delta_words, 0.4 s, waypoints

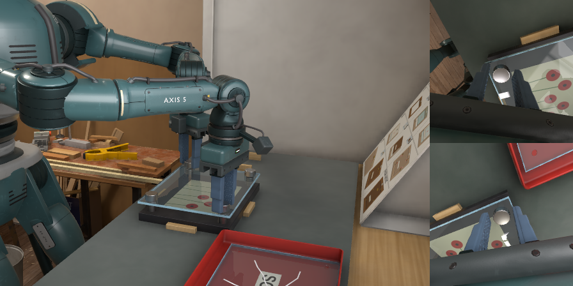R 25 359 825, -1 100 1, -49 0 -87, 36. L -51 360 1071, -1 100 1, 65 1 -76, 36. Base. Camera 431, 1 28 96, 100 -2 0

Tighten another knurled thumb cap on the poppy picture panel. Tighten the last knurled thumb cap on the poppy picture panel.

R near 1 tipaway 1 ccw 55 L down 1 ccw 55 tipright 1 B499500500
